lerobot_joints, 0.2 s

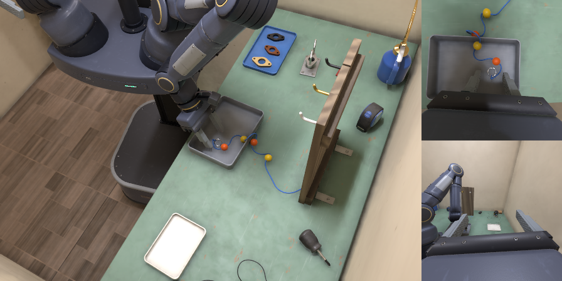R joints -4 -13 -11 131 74 65 47, 336 -83 432, 34 94 -7, 92 -32 22, 110. L joints 40 41 24 148 61 -62 169, 256 329 30, 13 42 -90, 96 -29 0, 50. Torso joints 539. Camera 806 570 955, -49 -22 -84, -28 96 -9
{"right_j1.pos": -4.5, "right_j2.pos": -12.7, "right_j3.pos": -11.4, "right_j4.pos": 131.3, "right_j5.pos": 73.6, "right_j6.pos": 65.4, "right_j7.pos": 47.2, "right_grip.pos": 100, "left_j1.pos": 39.8, "left_j2.pos": 40.8, "left_j3.pos": 23.9, "left_j4.pos": 148.3, "left_j5.pos": 60.6, "left_j6.pos": -61.9, "left_j7.pos": 169.5, "left_grip.pos": 45, "t1.pos": 538.8}

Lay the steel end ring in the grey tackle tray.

{"right_j1.pos": -4.5, "right_j2.pos": -12.8, "right_j3.pos": -11.4, "right_j4.pos": 131.3, "right_j5.pos": 73.6, "right_j6.pos": 65.4, "right_j7.pos": 47.2, "right_grip.pos": 100, "left_j1.pos": 39.0, "left_j2.pos": 34.9, "left_j3.pos": 25.8, "left_j4.pos": 149.4, "left_j5.pos": 66.0, "left_j6.pos": -59.0, "left_j7.pos": 165.9, "left_grip.pos": 45, "t1.pos": 538.9}
